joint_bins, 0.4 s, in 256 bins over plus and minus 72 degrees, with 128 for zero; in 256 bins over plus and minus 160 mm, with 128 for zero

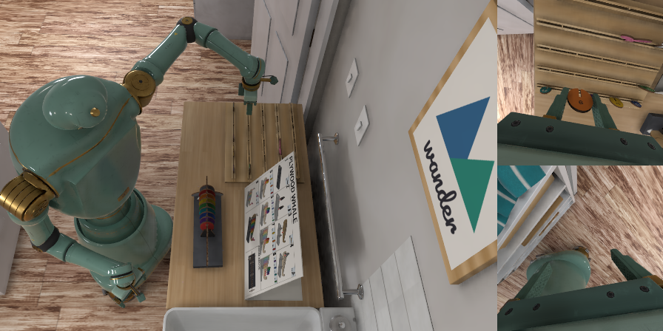R joints -4 5 -8 107 39 -112 45, 320 -221 610, 0 0 -100, 0 -100 0, 110. L joints 76 99 -66 110 127 -107 74, 357 528 954, 1 0 -100, 49 -87 1, 43. Torso joints 270. Base. Camera 842 -410 2200, -24 48 -85, 85 52 5

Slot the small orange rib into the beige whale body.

128 128 128 128 128 128 128 255 128 106 140 145 136 108 145 81 128 128 128 128
